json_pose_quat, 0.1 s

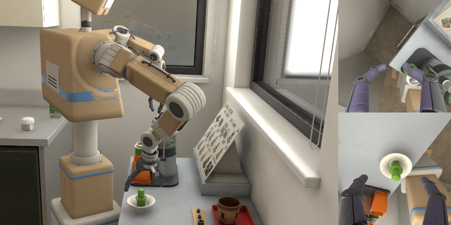R 146 -258 874, 5 33 -94, -99 14 0, 124, tips 0 -71 146, 0 70 147. L 485 278 1013, 0 0 -100, 17 -98 0, 36, tips 0 26 146, 0 -26 147. Base. Camera -472 -1448 1525, 50 83 -26, 86 -51 4
{"right": {"position": [0.146, -0.258, 0.874], "rotation": [0.126, -0.645, 0.746, 0.110], "gripper": 0.124, "thumb": [0.000, -0.071, 0.146], "index": [0.000, 0.070, 0.147]}, "left": {"position": [0.485, 0.278, 1.013], "rotation": [0.001, -0.996, -0.087, 0.001], "gripper": 0.036, "thumb": [0.000, 0.026, 0.146], "index": [0.000, -0.026, 0.147]}, "base": [0.000, 0.000, 0.000]}

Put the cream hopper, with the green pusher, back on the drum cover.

{"right": {"position": [0.143, -0.262, 0.866], "rotation": [0.129, -0.657, 0.734, 0.116]}, "left": {"position": [0.486, 0.278, 1.013], "thumb": [0.000, 0.027, 0.146], "index": [0.000, -0.025, 0.147]}}
